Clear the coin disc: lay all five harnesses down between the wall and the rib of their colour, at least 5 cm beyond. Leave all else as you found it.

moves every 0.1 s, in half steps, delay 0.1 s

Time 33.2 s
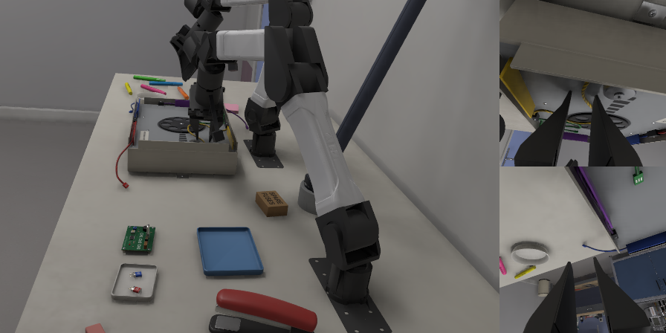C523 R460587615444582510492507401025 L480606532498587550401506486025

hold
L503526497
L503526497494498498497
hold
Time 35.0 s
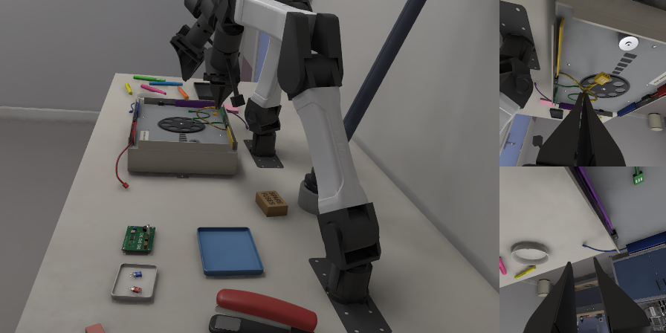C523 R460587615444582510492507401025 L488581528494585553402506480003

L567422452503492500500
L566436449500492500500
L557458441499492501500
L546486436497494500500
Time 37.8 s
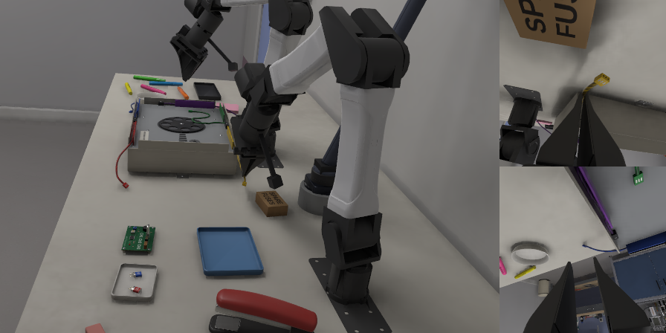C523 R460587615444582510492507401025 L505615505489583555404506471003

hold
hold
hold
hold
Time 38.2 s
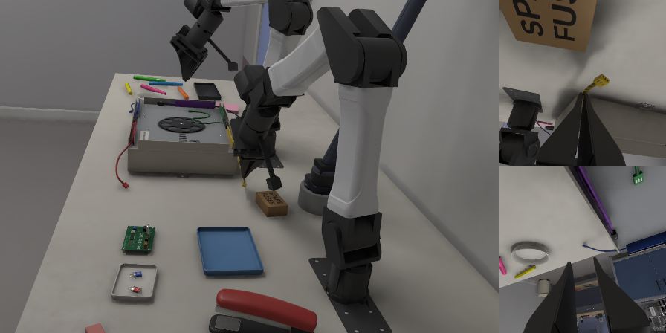C523 R460587615444583510492507401025 L505616506489583555404506472003

hold
hold
hold
hold
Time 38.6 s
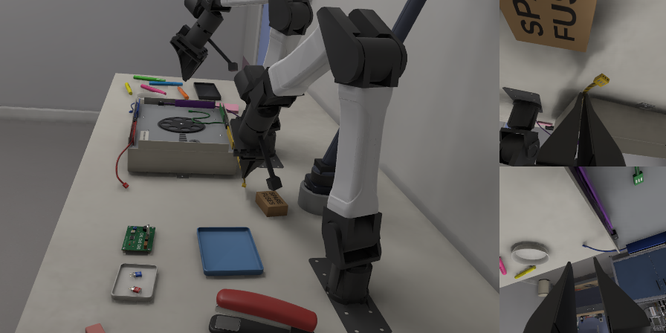C523 R460587615444583510492507401025 L505616506489583555404506472003

hold
hold
hold
hold
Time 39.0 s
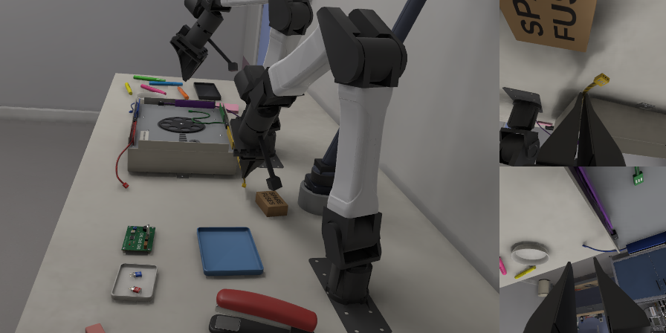C523 R460587615444583510492507401025 L505616506489583555404506472003

L511524478488500495523
hold
hold
hold
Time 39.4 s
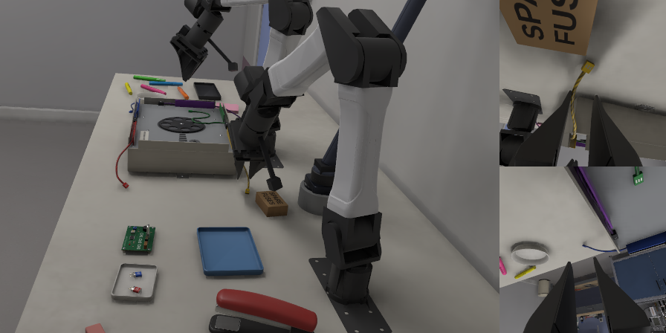C523 R460587615444583510492507401025 L506617505489583554404506471026

hold
hold
hold
R517500469500496497500 L499478499500500503500
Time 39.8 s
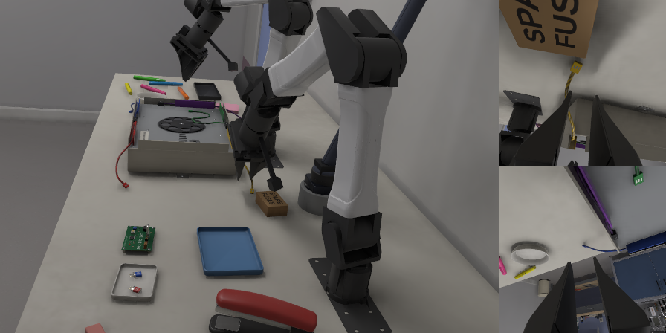C523 R460587615444583510492507401025 L506617505489584554404506471026

R529500437498494496500 L492438509506500505500
R546504409500490494500 L492408506507500507500
R550514405498488496500 L493398499506500505540
R544532424498490496500 L501398487504496504540
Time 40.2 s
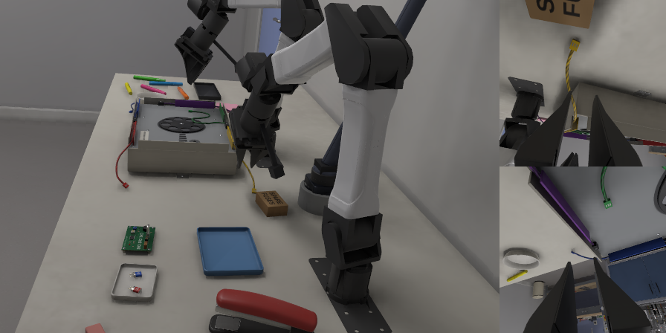C523 R466587600445583507499507400025 L505605504488583555404506471026

R530544454 L507406480503494503540
R514534478 L512418468499492501526
R505516491 L515430462497490500500
L516446464497488500500
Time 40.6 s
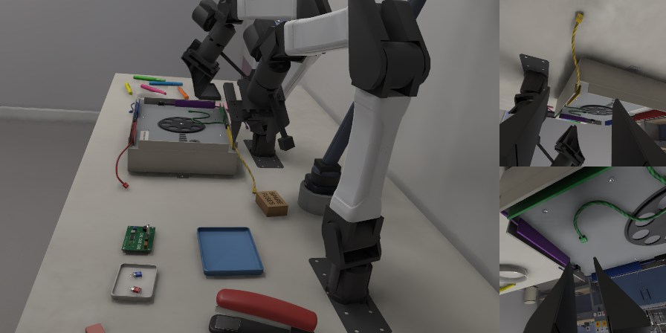C523 R470593594447584505501506400025 L507590499486583554406505467075

L514460469497490500500
L509474484499494501500
hold
L503488500
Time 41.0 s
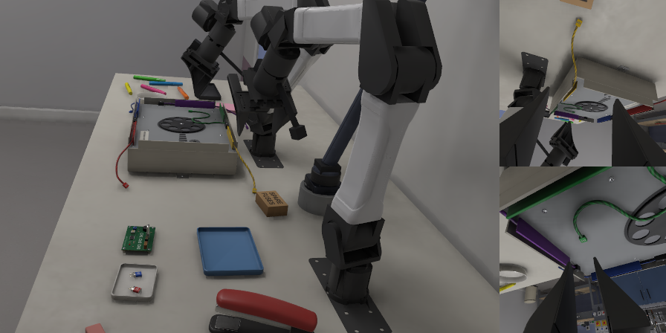C523 R470593594446584505501506400025 L509586495484584551407504463075

hold
R500506500
R489526498500500497500
R477546499
R476556497499498499500
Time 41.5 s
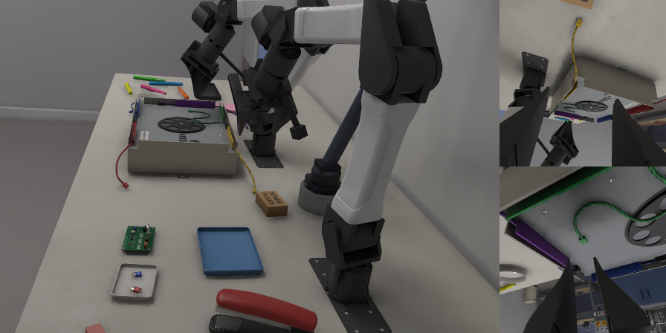C523 R469595594447585504501506400025 L509586495484584551407504463075

R482552500
R487544499
R492536501
R499524499
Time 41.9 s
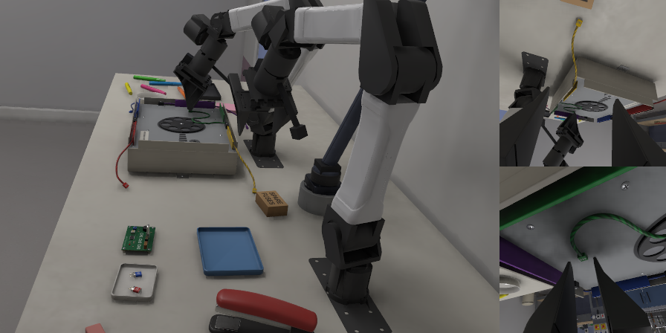C523 R465604594447584504502506400025 L509586495484584551407504463075

R499518499499500499474
hold
R500518494497500497500
hold
